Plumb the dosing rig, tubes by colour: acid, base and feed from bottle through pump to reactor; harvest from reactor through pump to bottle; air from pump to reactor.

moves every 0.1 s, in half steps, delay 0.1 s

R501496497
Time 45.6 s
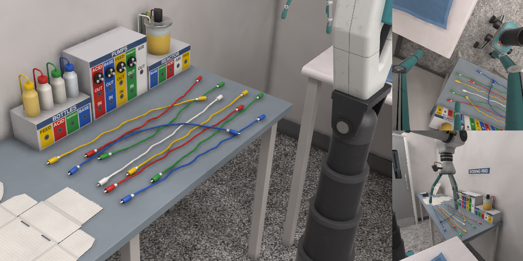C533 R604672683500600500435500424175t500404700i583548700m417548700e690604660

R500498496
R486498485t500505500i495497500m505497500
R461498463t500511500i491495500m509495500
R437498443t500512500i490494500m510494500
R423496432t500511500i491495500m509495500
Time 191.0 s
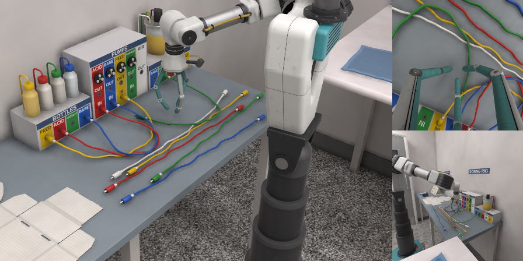C533 R492739648500600500443500418028t500479700i518510700m483510699e580647664

R495498472500470500500
R494498468500464500500
R493498465500460500500
R493498465500460500500
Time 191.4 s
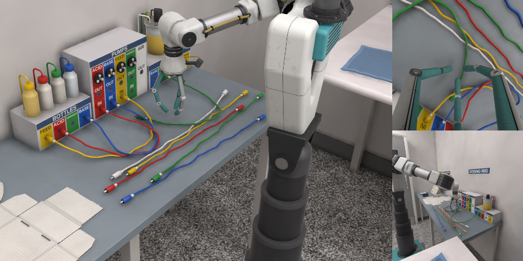C533 R491739643500600500462500407028t500479700i518510700m483510699e578648664

R493498466500462500500
R495498472500470500500
R496498480500478500500
R498498486500486500500
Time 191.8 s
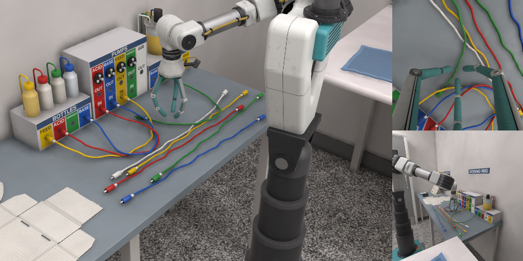C533 R490739639500600500478500402028t500479700i518510700m483510699e576648663

hold
R501496496
hold
hold
hold
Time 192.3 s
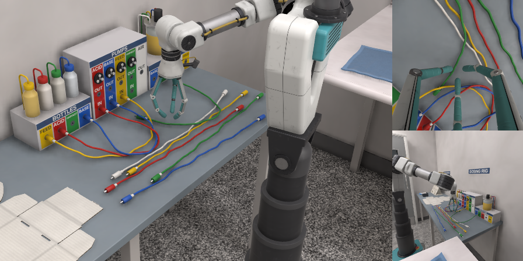C533 R490739638500600500481500402028t500479700i518510700m483510699e576648663

R485510501500504500500
R472524503500506500500
R464542505500506500500
R466548505500506500500
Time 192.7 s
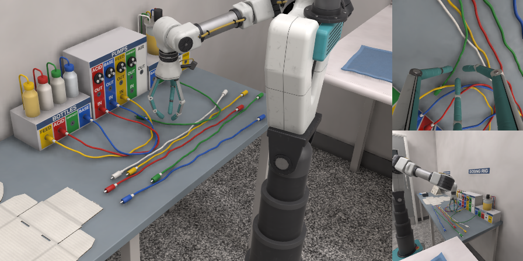C533 R485744639500600500478500402028t500480700i518510700m483510699e572650662

R478544503
R489532499t500504500i497498500m502499501
R497520499t500506500i495497500m504498501
R501510497t500506500i495497500m504497500
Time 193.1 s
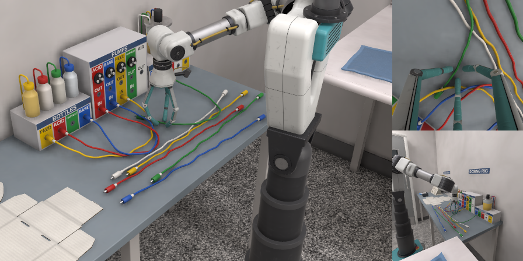C533 R483749640500600499477500403020t500484700i514508700m485509700e569654660

R503506497t500506500i495497500m505497500
Rt500506500i495498500m505497500
Rt500506500i495498500m504497500
Rt500506500i495498500m504497500
